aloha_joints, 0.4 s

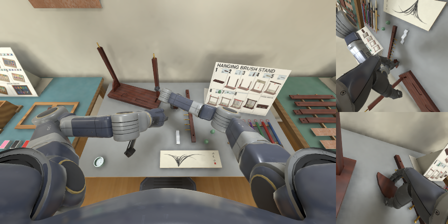R joints 1 55 -78 54 17 -84 101, 585 -56 16, 0 0 -100, 73 -68 0, 56, tips 15 12 124, 24 82 126, 6 83 125, -10 40 63, -21 39 56. L joints 37 65 -94 137 31 -90 -19, 371 78 221, 70 33 -64, -6 91 40, 82, tips 15 2 124, 24 -95 126, 6 -95 125, -10 -41 66, -21 -39 60. Torso joints 567. Base. Head 0 57. Camera 103 1 674, 54 0 -84, 0 -100 0
[0.654, 1.132, -1.635, 2.391, 0.540, -1.575, -0.326, 0.85, 0.015, 0.002, 0.124, 0.024, -0.095, 0.126, 0.006, -0.095, 0.125, -0.010, -0.041, 0.066, -0.021, -0.039, 0.060, 0.023, 0.956, -1.354, 0.948, 0.302, -1.473, 1.769, 0.58, 0.015, 0.012, 0.124, 0.024, 0.082, 0.126, 0.006, 0.083, 0.125, -0.010, 0.040, 0.063, -0.021, 0.039, 0.056, 0.567, 0.000, 0.000, 0.000, -0.001, 1.001]

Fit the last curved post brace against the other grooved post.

[0.654, 1.131, -1.635, 2.392, 0.539, -1.576, -0.326, 0.86, 0.015, 0.002, 0.124, 0.024, -0.095, 0.126, 0.006, -0.095, 0.125, -0.010, -0.041, 0.066, -0.021, -0.039, 0.060, 0.062, 1.015, -1.342, 1.059, 0.341, -1.581, 1.740, 0.42, 0.015, 0.023, 0.123, 0.024, 0.076, 0.124, 0.006, 0.076, 0.124, -0.010, 0.041, 0.058, -0.021, 0.039, 0.053, 0.567, 0.000, 0.000, 0.000, 0.000, 0.998]
